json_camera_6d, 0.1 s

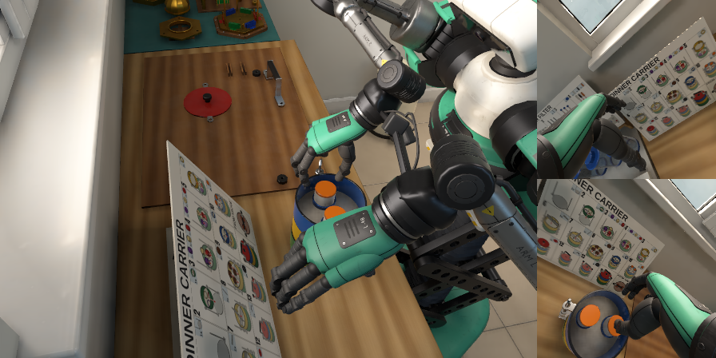R 101 -5 800, -3 68 73, -100 4 -7, 48, tips 14 16 124, 24 78 126, 6 78 126, -10 41 64, -22 40 58. L 71 124 547, -2 67 74, 98 -12 14, 96, tips 15 12 123, 21 -106 124, 4 -106 125, -13 -107 122, -28 -104 102. Base. Camera 802, 2 -67 -74
{"right": {"position": [0.101, -0.005, 0.800], "rotation": [0.079, 0.728, -0.681, -0.996, 0.039, -0.075], "gripper": 0.048, "thumb": [0.014, 0.016, 0.124], "index": [0.024, 0.078, 0.126], "middle": [0.006, 0.078, 0.126], "ring": [-0.010, 0.041, 0.064], "little": [-0.022, 0.040, 0.058]}, "left": {"position": [0.071, 0.124, 0.547], "rotation": [-0.178, -0.733, 0.656, 0.984, -0.116, 0.137], "gripper": 0.096, "thumb": [0.015, 0.012, 0.123], "index": [0.021, -0.106, 0.124], "middle": [0.004, -0.106, 0.125], "ring": [-0.013, -0.107, 0.122], "little": [-0.028, -0.104, 0.102]}, "base": [0.000, 0.000, 0.000]}

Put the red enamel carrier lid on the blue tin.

{"right": {"position": [0.067, -0.030, 0.841], "rotation": [0.163, 0.723, -0.671, -0.986, 0.104, -0.127], "gripper": 0.048, "thumb": [0.014, 0.016, 0.124], "index": [0.024, 0.078, 0.125], "middle": [0.006, 0.078, 0.126], "ring": [-0.010, 0.041, 0.064], "little": [-0.022, 0.040, 0.058]}, "left": {"position": [0.071, 0.123, 0.548], "rotation": [-0.178, -0.732, 0.658, 0.984, -0.116, 0.137], "gripper": 0.096, "thumb": [0.015, 0.012, 0.123], "index": [0.021, -0.106, 0.124], "middle": [0.004, -0.106, 0.125], "ring": [-0.013, -0.107, 0.122], "little": [-0.028, -0.104, 0.102]}, "base": [0.000, 0.000, 0.000]}
